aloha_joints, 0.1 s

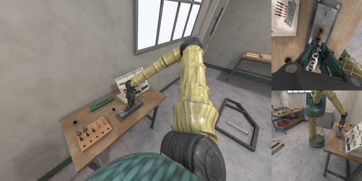R joints 130 57 18 115 -83 -49 -49, 612 -434 917, 0 0 -100, -100 -2 0, 17. Torso joints 750. Base. Camera 114 -57 1608, 57 -51 -64, -66 -75 0
[2.271, 0.993, 0.315, 2.004, -1.454, -0.856, -0.862, 0.15, 0.750, 0.000, 0.000, 0.000]

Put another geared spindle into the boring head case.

[2.258, 0.989, 0.314, 1.999, -1.459, -0.843, -0.858, 0.00, 0.750, 0.000, 0.000, 0.000]
